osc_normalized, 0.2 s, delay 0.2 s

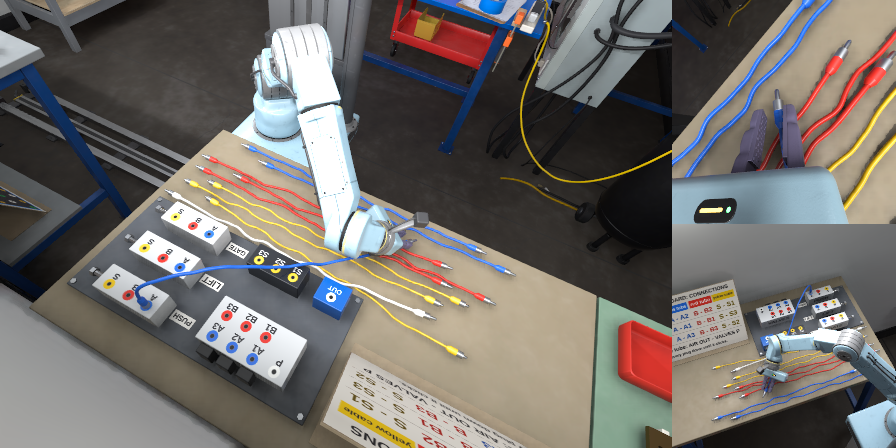R 382 523 24, -58 55 -61, 69 73 0, 20. Camera 833 500 665, -54 -17 -82, -43 90 9

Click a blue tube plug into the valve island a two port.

[-0.005, -0.009, -0.028, 0.000, 0.000, 0.000, 0.44]
